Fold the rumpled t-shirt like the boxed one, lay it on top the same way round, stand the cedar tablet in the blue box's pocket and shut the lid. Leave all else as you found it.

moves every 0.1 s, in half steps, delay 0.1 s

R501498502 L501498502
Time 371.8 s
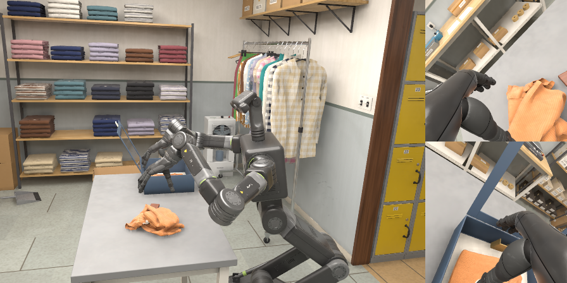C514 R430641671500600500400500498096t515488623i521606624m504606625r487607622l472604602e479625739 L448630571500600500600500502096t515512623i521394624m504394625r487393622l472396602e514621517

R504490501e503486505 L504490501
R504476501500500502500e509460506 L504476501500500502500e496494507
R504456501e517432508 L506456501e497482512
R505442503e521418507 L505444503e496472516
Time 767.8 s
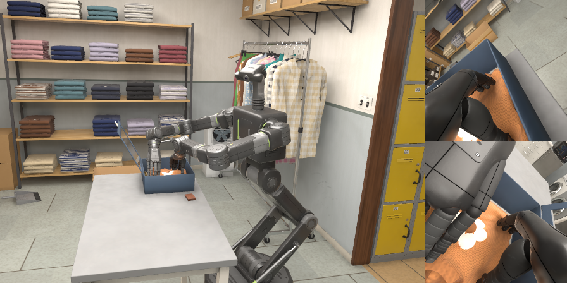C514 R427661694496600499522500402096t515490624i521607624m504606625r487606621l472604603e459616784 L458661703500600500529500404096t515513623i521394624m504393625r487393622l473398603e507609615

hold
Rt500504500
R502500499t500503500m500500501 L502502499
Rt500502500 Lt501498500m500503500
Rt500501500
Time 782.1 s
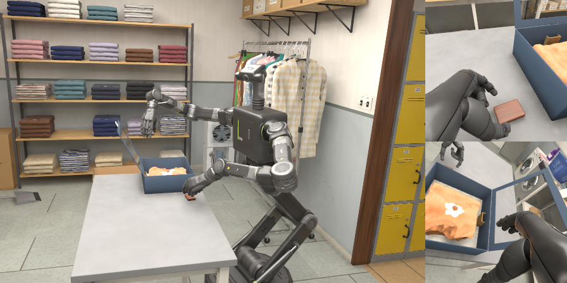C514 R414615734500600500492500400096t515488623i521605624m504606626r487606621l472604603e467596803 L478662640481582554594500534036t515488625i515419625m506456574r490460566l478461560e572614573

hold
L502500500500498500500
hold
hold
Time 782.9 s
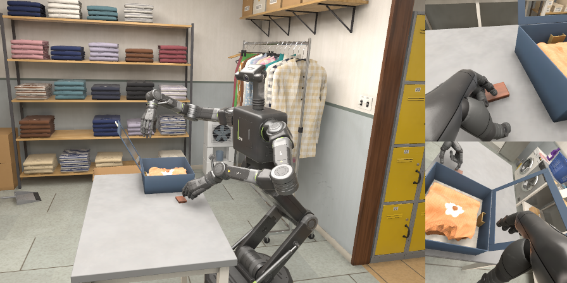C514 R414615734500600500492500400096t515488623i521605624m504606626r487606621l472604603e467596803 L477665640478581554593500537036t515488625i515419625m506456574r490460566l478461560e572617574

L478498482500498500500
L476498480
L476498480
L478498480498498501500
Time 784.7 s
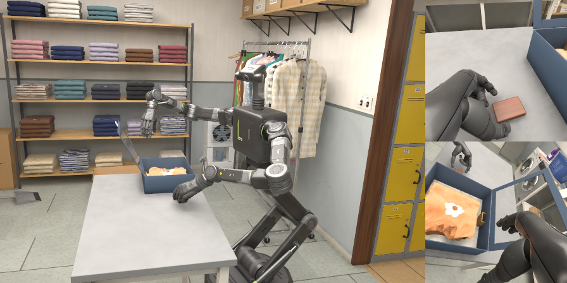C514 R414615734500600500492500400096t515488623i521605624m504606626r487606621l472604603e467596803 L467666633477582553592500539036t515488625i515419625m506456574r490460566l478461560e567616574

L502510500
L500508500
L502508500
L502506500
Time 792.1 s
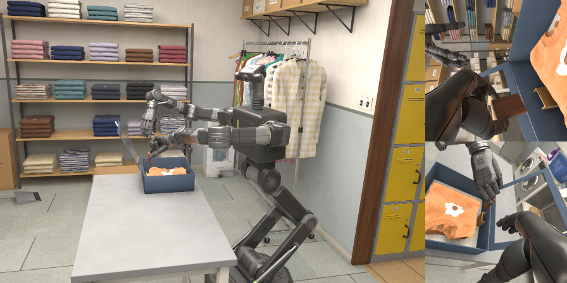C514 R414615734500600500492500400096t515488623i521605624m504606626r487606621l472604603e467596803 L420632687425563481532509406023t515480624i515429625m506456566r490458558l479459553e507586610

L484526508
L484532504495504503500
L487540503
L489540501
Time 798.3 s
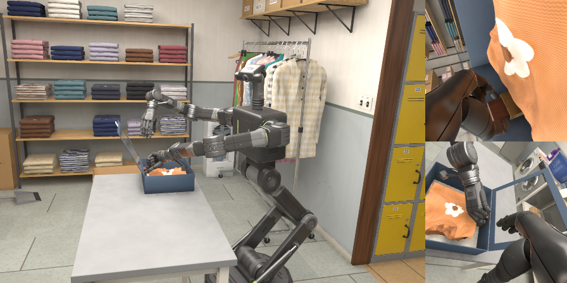C514 R414615734500600500492500400096t515488623i521605624m504606626r487606621l472604603e467596803 L414655689421556475525493403025t515482624i515428625m506456565r490458558l478459552e503599619

L508494502t500505500i500494500m500500501r500500501l500500501
L517484504t500506500i500492500m500501505r500500503l501502503
L531470508m500501507r500500504
L537458507500500498500m500500506r500500504l501502503
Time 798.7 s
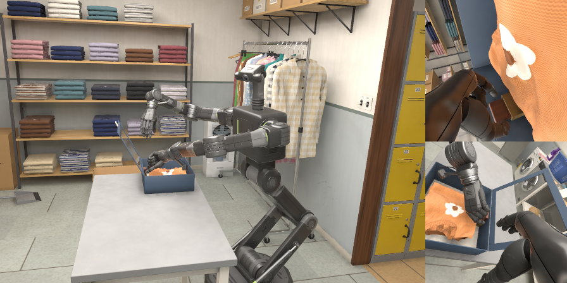C514 R414615734500600500492500400096t515488623i521605624m504606626r487606621l472604603e467596803 L416653690421556475525493403033t514487624i515421625m506456568r490458560l479460554e503598619

L538456505503498497500m500500504r500500503l500500502
L533450498506494491500m500500503l500500502
L531448493511490488500t501500500r500500502l500500502
L526440488512486484500
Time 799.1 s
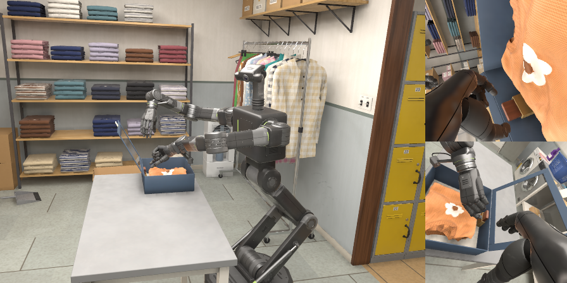C514 R414615734500600500492500400096t515488623i521605624m504606626r487606621l472604603e467596803 L423645690424560475527495404036t514488624i515419625m506457574r490458563l479461557e505593615

L525442483515486483500l500500502
L524442479515486483500r500501501
L525446473515486483500e515452481
L526454471515486483500r500501501e517456480
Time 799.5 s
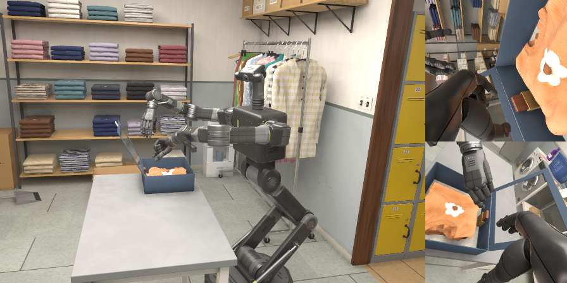C514 R414615734500600499492500400096t515488623i521605624m504606626r487606621l472604603e467596803 L427635687433570475536500407036t515488624i515419625m506457574r490459565l478461559e507584611

L528460470515486481500
L529470468515484481500
L529474464515484479500
L528478462515484479500
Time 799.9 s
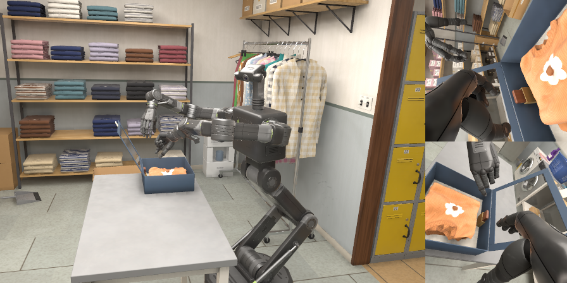C514 R414615734500600499492500400096t515488623i521605624m504606626r487606621l472604603e467596803 L433628681445580476545504411036t515488624i515419625m506457574r490460566l478461559e511577606

L529476458517484480500
L529478456515484481500
L530480452517484482500
L529484449515484481500
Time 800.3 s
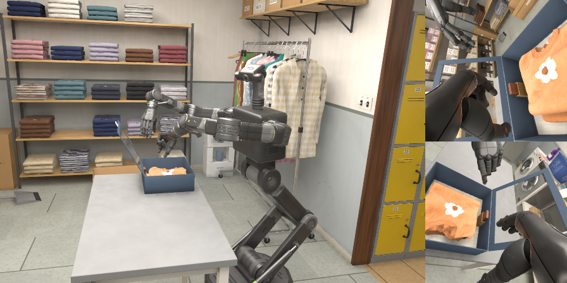C514 R414615734500600500492500400096t515488623i521605624m504606626r487606621l472604603e467596803 L438625674458589480555507417036t515488624i515419625m506457574r490460566l478461559e516575600

L529486448515484479500
L529488449515484479500e532494469
L529488448517484482500e537496466
L530492446515484481500
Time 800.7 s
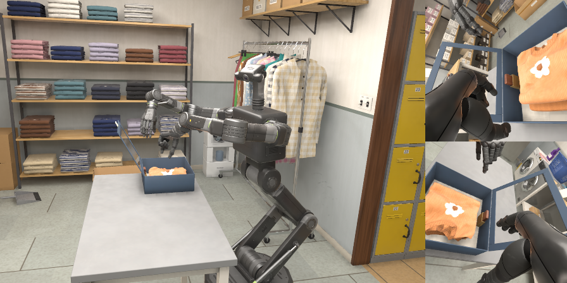C514 R414615734500600500492500400096t515488623i521605624m504606626r487606621l472604603e467596803 L444623664473595486564508424036t515488624i515419625m506457574r490460566l478461559e523574593

L532494446515486481500
L532498446515486481500
L530500446515486481500
L530500446515486483500
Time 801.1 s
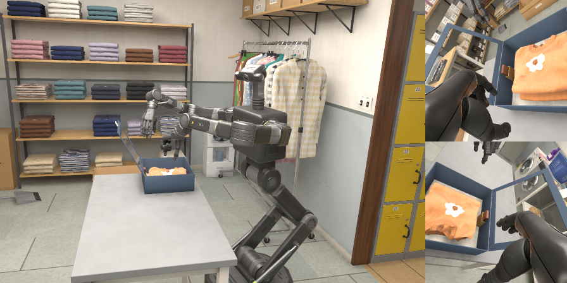C514 R414615734500600500492500400096t515488623i521605624m504606626r487606621l472604603e467596804 L450622654485599494572507431036t515488624i515419625m506457574r490460566l478461559e530575587

L530502446515486483500
L528502443512486484500e539506475
L528502445512488484500
L528504445512488484500
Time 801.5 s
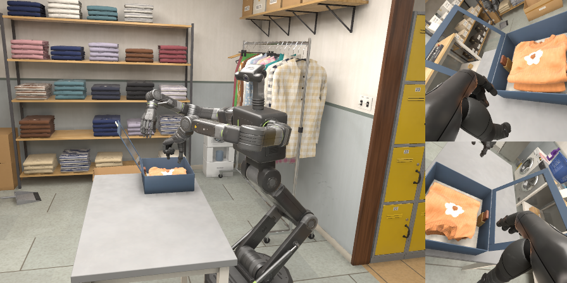C514 R414615734500600500492500400096t515488623i521605624m504606626r487606621l472604603e467596804 L456623644497600503579504439036t515488624i515419625m506457574r490460566l478461559e538578581

L527504449512488484500
L525506450512488486500
L524506454509490488500
L516504469506494491500
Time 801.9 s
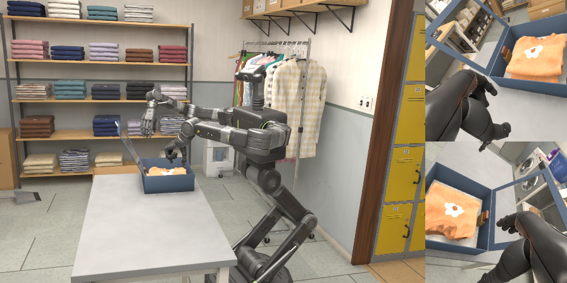C514 R414615734500600499492499400096t515488623i521605624m504606626r487606621l472604603e467596803 L461624635505599511584501446036t515488624i515419625m506457574r490460566l478461559e544580577

hold
L502498499
hold
hold
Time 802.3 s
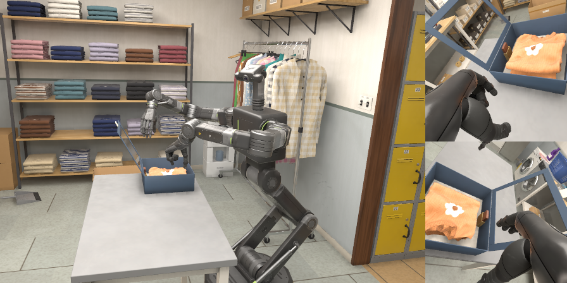C514 R414615734500600500492500400096t515488623i521605624m504606626r487606621l472604603e467596803 L462625632508599513585500447036t515488624i515419625m506457574r490460566l478461559e547582576

B496501500
B485502500
B469504500
B458506500
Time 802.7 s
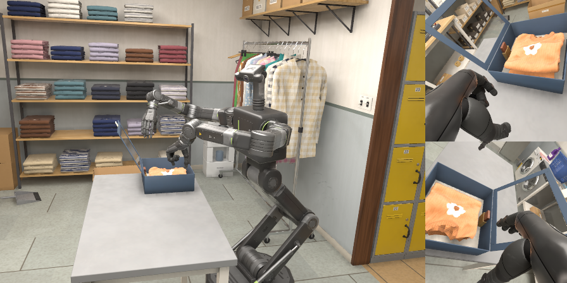C514 R416616734501600500492500400096t515488623i521605624m504606626r487606621l472604603e469596804 L464625633509599513585499447036t515488624i515419625m506457574r490460566l478461559e549581577

B456507499
B465505499
B483502500
hold
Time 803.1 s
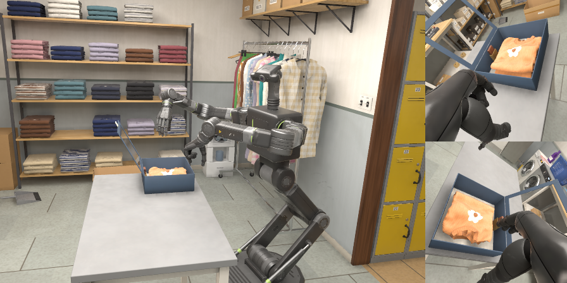C514 R436613740499600499492499400096t515488623i521605624m504606626r487606621l472604603e485596810 L483623639507599512585501447036t515488624i515419625m506457574r490460566l478461559e565581581

hold
hold
hold
hold
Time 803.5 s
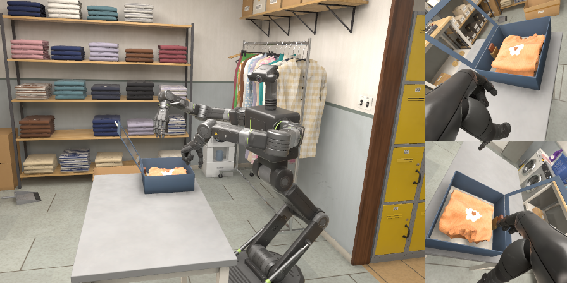C514 R431616739501600500492500400096t515488623i521605624m504606626r487606621l472604603e485596809 L479626637509599513585499447036t515488624i515419625m506457574r490460566l478461559e565582582

hold
hold
hold
hold
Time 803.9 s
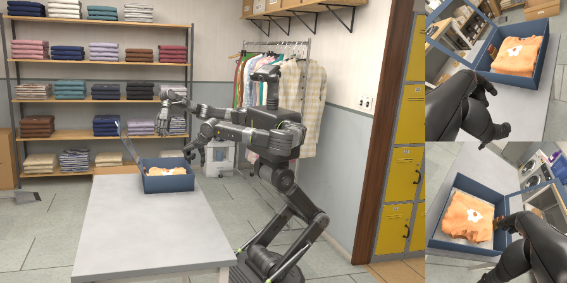C514 R433615740500600499492500400096t515488623i521605624m504606626r487606621l472604603e486596809 L481625638508599513585500447036t515488624i515419625m506457574r490460566l478461559e565581582

hold
hold
Rm500495500
Ri498500500m500474496r500483501l500495503
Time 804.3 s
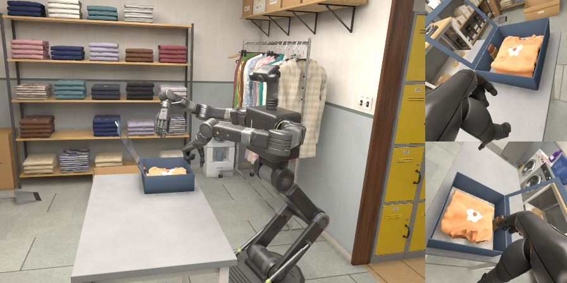C514 R433615739500600500492500400096t515488623i521605624m504606626r487606621l472604603e486596809 L481625638508599513585500447036t515488624i515419625m506457574r490460566l478461559e565581582

Ri496500500m501449478r501450489l503469506
Ri495500499m502447455r502437459l507441489
Rm502467459r503455449l507443460
Rl502470455
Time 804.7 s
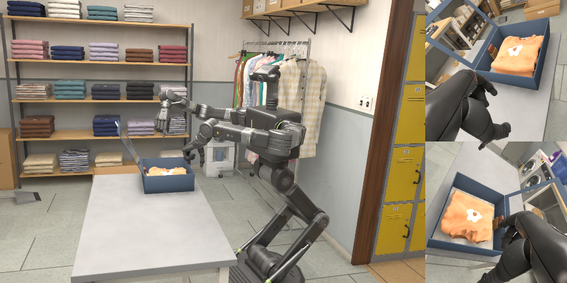C514 R433615739500600500492500400074t515488623i516605624m505548592r489545596l478555602e486596809 L481625638508599513585500447036t515488624i515419625m506457574r490460566l478461559e565581582

Rr501498485l501494471
Rm500499494l500502489
Rr500501495l501501495
hold
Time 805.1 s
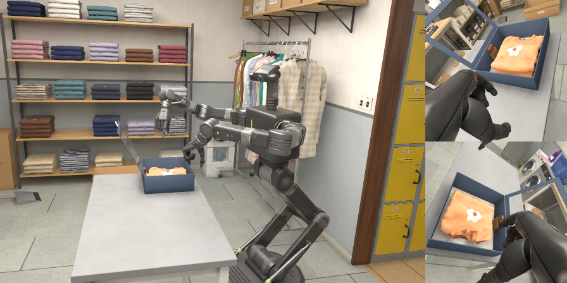C514 R433615739500600500492500400072t515488623i515606623m506543576r490539570l478539562e486596809 L481625638508599513585500447036t515488624i515419625m506457574r490460566l478461559e565581582

hold
hold
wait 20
R496482491500506502500t500502501i500492502
R490466483498512501500t500507501i500485502
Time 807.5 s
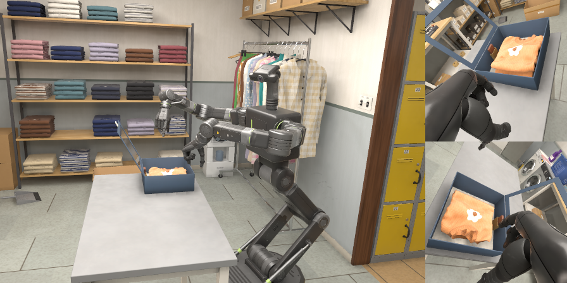C514 R433615739500600500492500400071t515488623i515605623m506543574r490540566l479539559e486596809 L481625638508599513585500447036t515488624i515419625m506457574r490460566l478461559e565581582

R485454476495516503500t500512501i500482501
R483452475495516503500t500514501i500486500
R482452473495516505500i500487500
R479448470495518505500i499486501
